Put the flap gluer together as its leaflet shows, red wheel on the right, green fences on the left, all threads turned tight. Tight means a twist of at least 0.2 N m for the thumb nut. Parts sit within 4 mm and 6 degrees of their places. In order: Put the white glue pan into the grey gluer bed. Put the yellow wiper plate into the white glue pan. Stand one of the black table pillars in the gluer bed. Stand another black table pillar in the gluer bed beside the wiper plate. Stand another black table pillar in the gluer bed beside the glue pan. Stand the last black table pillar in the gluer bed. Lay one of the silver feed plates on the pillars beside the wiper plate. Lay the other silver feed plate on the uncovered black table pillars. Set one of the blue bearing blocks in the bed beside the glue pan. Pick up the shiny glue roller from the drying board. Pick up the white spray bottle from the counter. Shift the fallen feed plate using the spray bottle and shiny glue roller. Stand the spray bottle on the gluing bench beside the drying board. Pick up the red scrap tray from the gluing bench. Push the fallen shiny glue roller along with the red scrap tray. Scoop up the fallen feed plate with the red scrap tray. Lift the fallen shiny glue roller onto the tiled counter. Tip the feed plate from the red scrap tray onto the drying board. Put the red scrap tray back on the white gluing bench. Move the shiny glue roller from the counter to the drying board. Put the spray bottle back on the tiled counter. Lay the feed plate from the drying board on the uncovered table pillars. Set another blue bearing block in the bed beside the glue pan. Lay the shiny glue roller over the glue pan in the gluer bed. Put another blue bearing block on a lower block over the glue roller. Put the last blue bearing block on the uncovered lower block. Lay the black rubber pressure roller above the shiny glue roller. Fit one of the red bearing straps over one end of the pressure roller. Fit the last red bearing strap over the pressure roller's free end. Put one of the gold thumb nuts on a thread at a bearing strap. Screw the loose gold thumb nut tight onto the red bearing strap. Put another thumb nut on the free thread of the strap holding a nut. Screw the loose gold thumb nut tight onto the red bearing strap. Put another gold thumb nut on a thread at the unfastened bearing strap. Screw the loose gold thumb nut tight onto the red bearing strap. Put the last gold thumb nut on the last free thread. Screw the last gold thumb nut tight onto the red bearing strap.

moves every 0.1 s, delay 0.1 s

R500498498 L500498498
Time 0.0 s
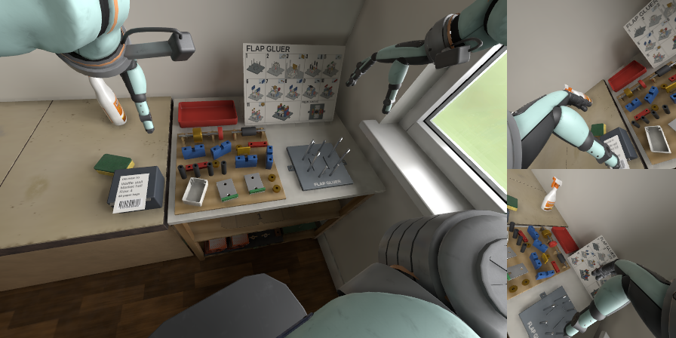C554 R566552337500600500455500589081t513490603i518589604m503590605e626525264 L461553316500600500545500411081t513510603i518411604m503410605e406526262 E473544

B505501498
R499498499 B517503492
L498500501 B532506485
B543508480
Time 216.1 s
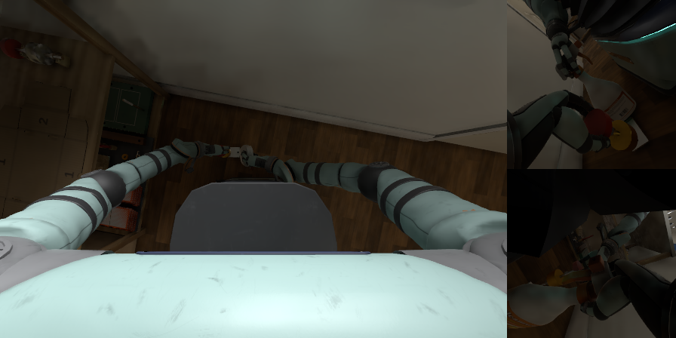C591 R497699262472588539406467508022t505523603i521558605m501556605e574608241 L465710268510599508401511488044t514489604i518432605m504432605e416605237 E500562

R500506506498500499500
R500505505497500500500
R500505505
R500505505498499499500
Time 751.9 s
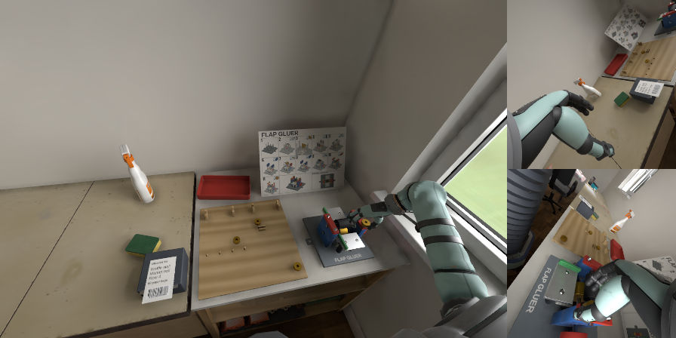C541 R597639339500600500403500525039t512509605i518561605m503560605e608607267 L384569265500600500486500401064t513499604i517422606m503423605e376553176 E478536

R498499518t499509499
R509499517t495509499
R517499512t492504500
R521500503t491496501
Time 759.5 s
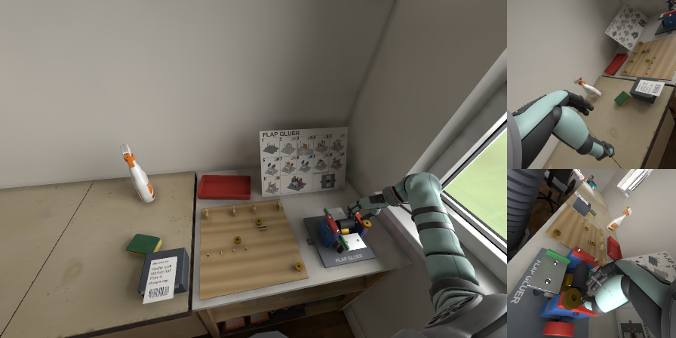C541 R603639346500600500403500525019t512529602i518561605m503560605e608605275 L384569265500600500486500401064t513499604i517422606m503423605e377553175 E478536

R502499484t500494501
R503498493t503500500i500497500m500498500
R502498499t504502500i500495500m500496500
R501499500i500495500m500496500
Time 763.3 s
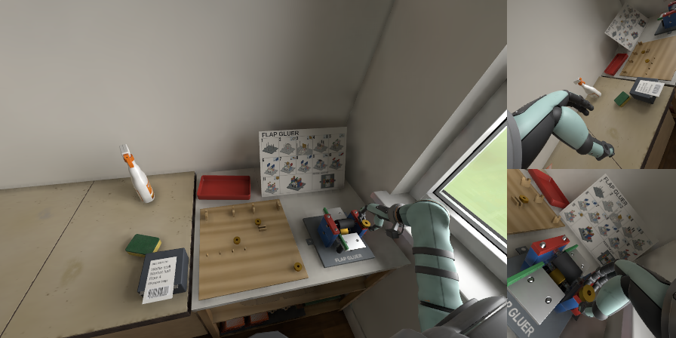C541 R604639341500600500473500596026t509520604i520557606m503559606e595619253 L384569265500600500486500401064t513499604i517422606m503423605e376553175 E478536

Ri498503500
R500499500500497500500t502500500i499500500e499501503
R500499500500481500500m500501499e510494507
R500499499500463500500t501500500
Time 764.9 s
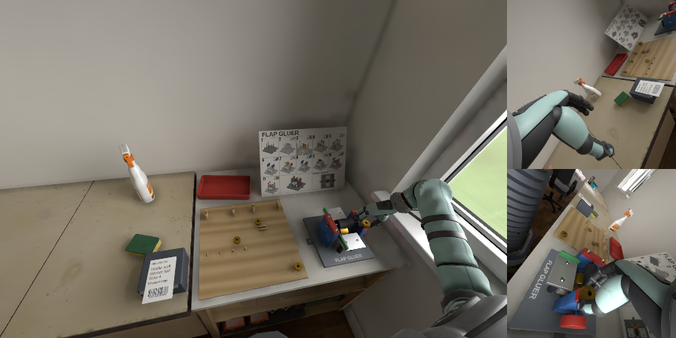C541 R604639341500600500403500525021t513522605i518556605m503556605e609605269 L384569265500600500486500401064t513499604i517422606m503423605e376553175 E478536

Rt501512497i499494498m500497499
Rt502520493i499489496m500495498
R501498500t502523492i499487495m500493497
Ri499486496m501492497
R500498500
R500498500500502500500
R500498500500510500500m500492497
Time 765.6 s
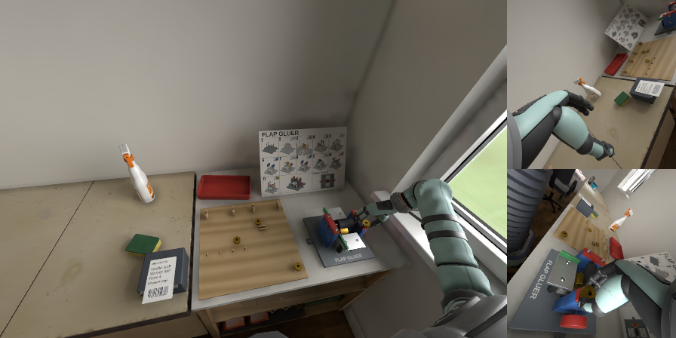C541 R604639341500600500403500525018t513524604i518555605m504556605e609605269 L384569265500600500486500401064t513499604i517422606m503423605e376553175 E478536

R500498500500519500500e493511487
R500498500500524500500
R501498500500525500500
R501498501500526500500t506522492i499486495
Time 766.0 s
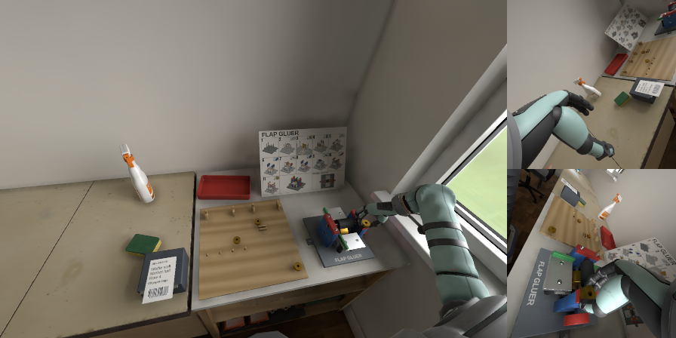C541 R604639341500600500412500547018t510524604i518555605m503556605e607609265 L384569265500600500486500401064t513499604i517422606m503423605e376553176 E478536

R500498500501525500500e488514485
R500498499501525500500
R500498499500525500500t510522492
R500498500500525500500e486510490
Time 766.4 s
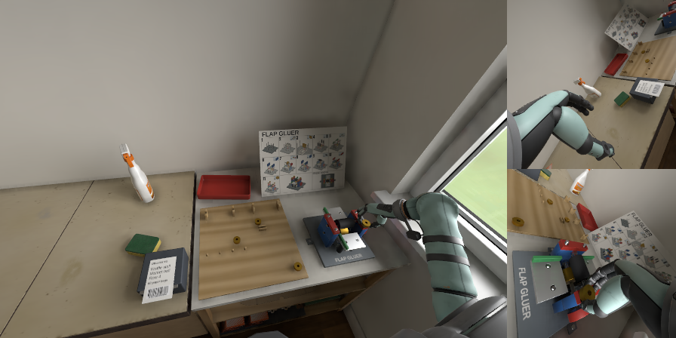C541 R604639341500600500436500577017t506525604i519554605m503555605e602614258 L384569265500600500486500401064t513499604i517422606m503423605e376553175 E478536

R501498500500523500500t514522492
R501498499500514500500
Rt517521492
hold
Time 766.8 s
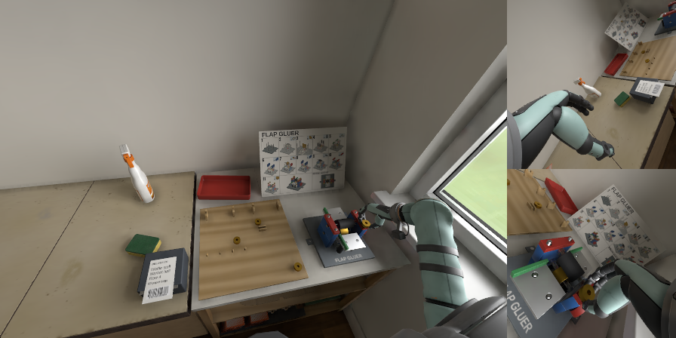C541 R604640341499600500462500593015t505526603i520555605m503553604e598618254 L384569265500600500486500401064t513499604i517422606m503423605e376553175 E478536

Rt516521492i497485495m500495498
Rt512516495i498488496m500496499
R499498499t504506499i499496499m500499500
Rt500499500i500501500m500501500
Rt500499500m500501500
Rt501498500i500502500m500502500
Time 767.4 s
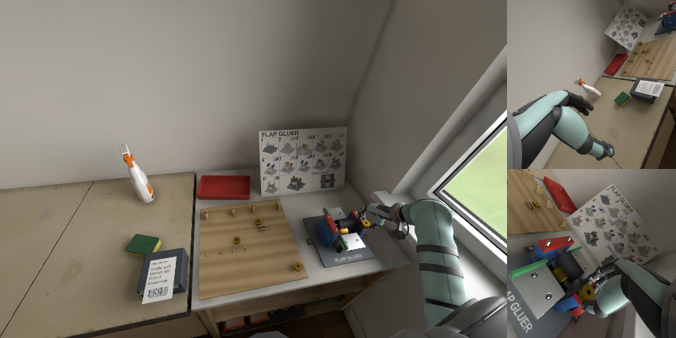C541 R604639341500600500462500593017t505525604i520556605m503554605e598618254 L384569265500600500486500401064t513499604i517422606m503423605e376553175 E478536

Rt501498500i500502500m500503500
Rt502493500i500506500m501506500
Rt506491500i499507500m501508500
Rt506493501i498504500m501505501
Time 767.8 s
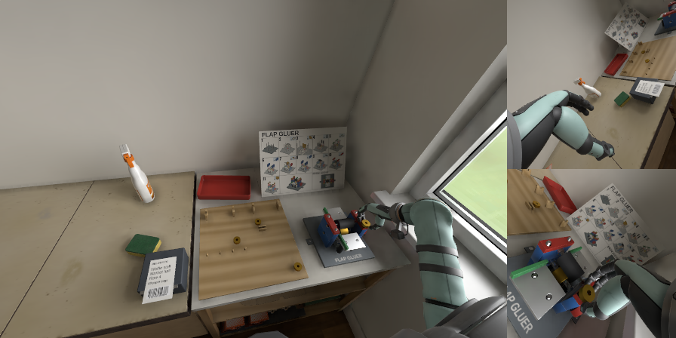C541 R604639341500600500463500593027t506520604i520560605m503559605e598618254 L384569265500600500486500401064t513499604i517422606m503423605e376553175 E478536

Rt505497501i498501500
R501497499
R500490499
R499482499t501498500i500502500m500503500
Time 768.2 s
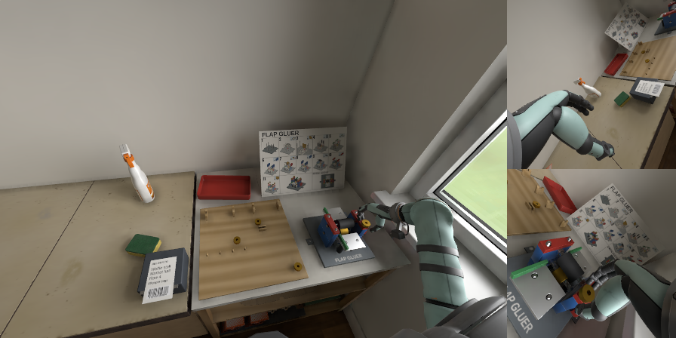C541 R604639341500600500463500593035t512515605i518563605m504563606e598618254 L384569265500600500486500401064t513499604i517422606m503423605e376553175 E478536

R491477495500499500500i500503500
R480477490500497500500e504498495
R466489483500494500500e495505489
R453503478500492500500t500499500e486510482
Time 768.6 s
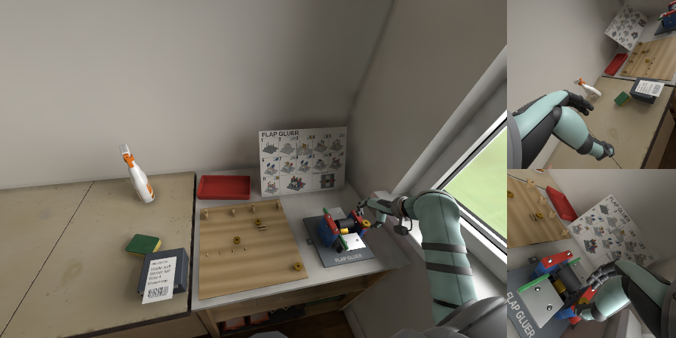C541 R598630338500600500460500592039t512514604i518565605m504566606e601616253 L384569265500600500486500401064t513499604i517422606m503423605e376553175 E478536

R447512476500492501500e478513479
R446517475500491501500e473515478
R447521475500491501500e470514477
R447522475500491501500
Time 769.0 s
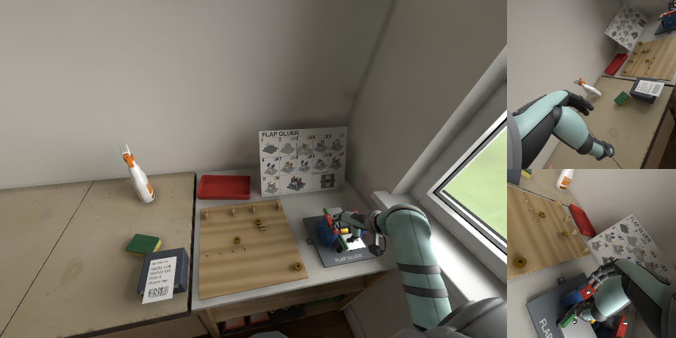C541 R575636328501600500448500586040t512513604i518566605m504566606e592621245 L384569265500600500486500401064t513499604i517422606m503423605e376553176 E478536

R448524476500491501500e481504476
R451528478499491500500e495498478
R460532481499493500500e501496482
R471534485500495501500e500497486
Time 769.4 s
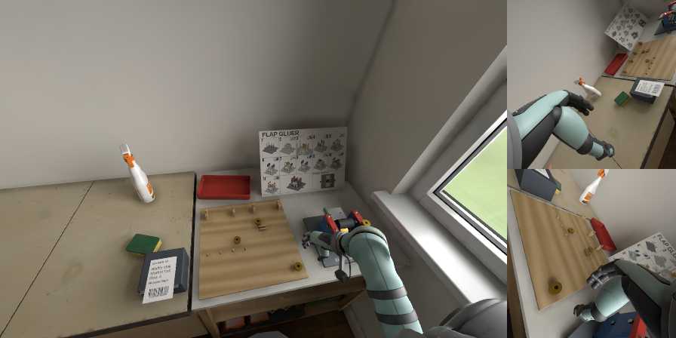C541 R552648318501600500438500578040t512513604i518566605m504566606e583624234 L384569265500600500486500401064t513499604i517422606m503423605e376553176 E478536

R484529492500497501500e499499491
R495521497e504498497
R500512499e509496501
R501505500e509496502
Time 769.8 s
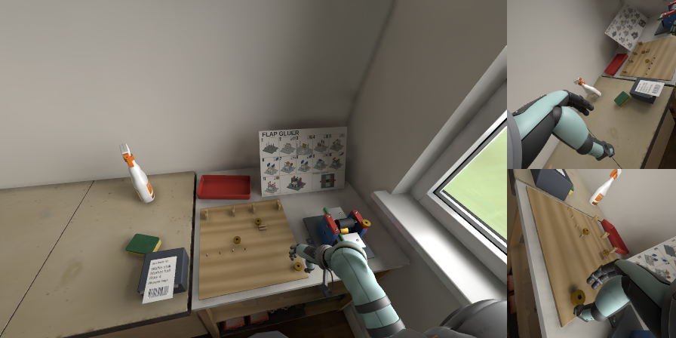C541 R546660315501600500435500576040t512513604i518566605m504566606e584622230 L384569265500600500486500401064t513499604i517422606m503423605e376553176 E478536

R501501500e506498501
Re502500500
hold
R501499500
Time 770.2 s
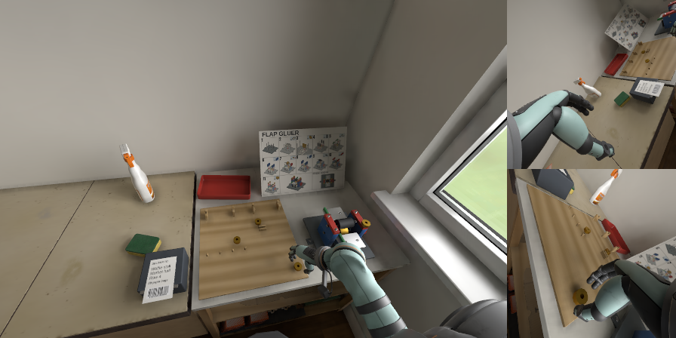C541 R546661315500600500435500576040t512513604i518566605m504566606e586622230 L384569265500600500486500401064t513499604i517422606m503423605e376553176 E478536

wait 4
R501499500
hold
R501499500
hold
R501499500
hold
R501502500
R501507500
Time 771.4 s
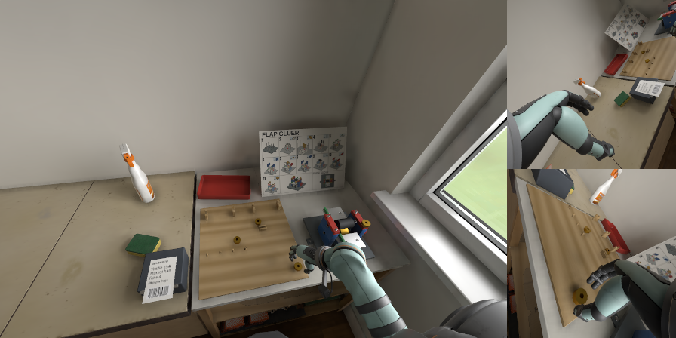C541 R546661315500600500435500576040t512513604i518566605m504566606e586622231 L384569265500600500486500401064t513499604i517422606m503423605e376553176 E478536

R500510500
R500509500
R501506500t500505500i500495500m500494500
hold
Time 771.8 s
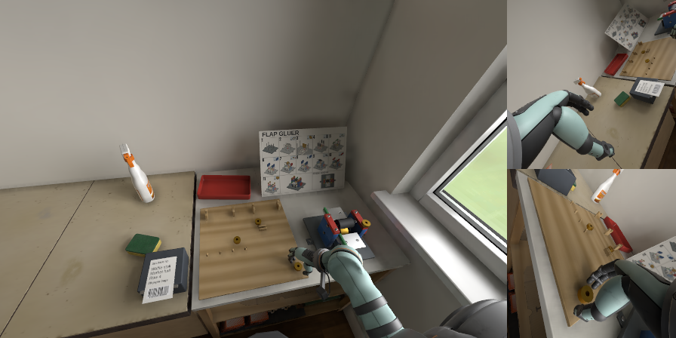C541 R546665316500600500435500576040t512513604i518566605m504566606e586622230 L384569265500600500486500401064t513499604i517422606m503423605e376553176 E478536

Rt500505500i500495500
Rt500505500i500495500m500494500
Rt500504500i500495500m500494500
Rt500504500i500495500m500494500
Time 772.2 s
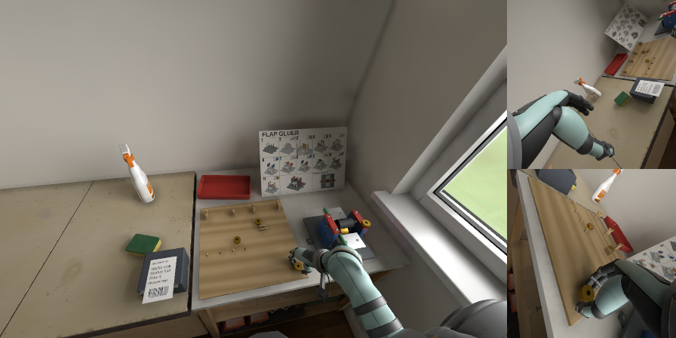C541 R546666316500600500435500576027t513519605i518559605m504558606e585622230 L384569265500600500486500401064t513499604i517422606m503423605e376553176 E478536

Rt500504500i500495500m500494500
Rt500505500i500495500m500494500
Rt500502499i500499499m500499499
Rt500507498i499497499m500499498
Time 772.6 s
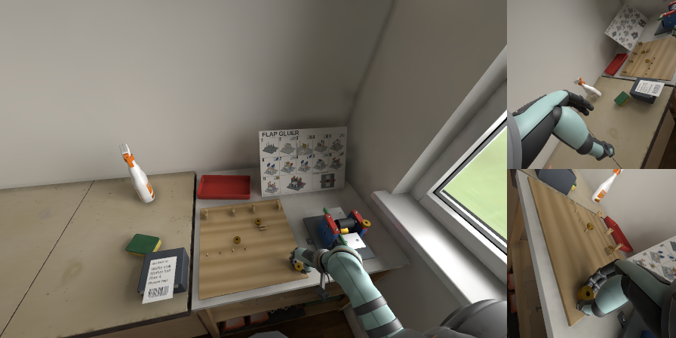C541 R546666316500600500435500576021t513520605i518555606m504553606e585622230 L384569265500600500486500401064t513499604i517422606m503423605e376553176 E478536

Rt501511497i499495498m500498498
Rt501512497i499494498
R500495500i500493498m500496499
R500487500
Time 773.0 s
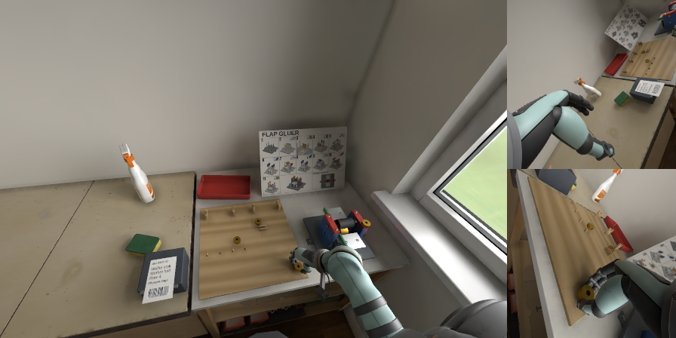C541 R546666315500600500435500576019t513522604i517555605m503554605e585622230 L384569265500600500486500401064t513499604i517422606m503423605e376553176 E478536

R503475501
R508463504e511497509
R517459511e519495517
R530460520e530489526
